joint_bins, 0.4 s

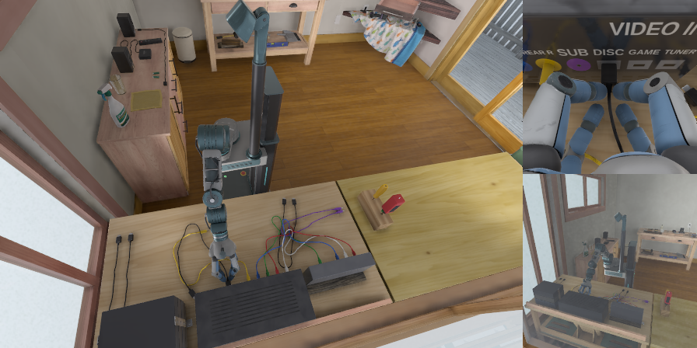R joints -69 -10 37 104 -7 -9 128, 195 738 64, 3 75 -66, 69 -49 -53, 24, tips 0 -18 154, 18 0 154, 0 24 157, -24 0 157. Torso joints 557. Base. Camera 180 956 1083, -20 -54 -82, -96 26 7

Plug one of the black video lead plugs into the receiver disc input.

130 126 107 146 128 129 128 70 128 123 129 126 128 127 128 128 128 128 128 128 128 128 128 128
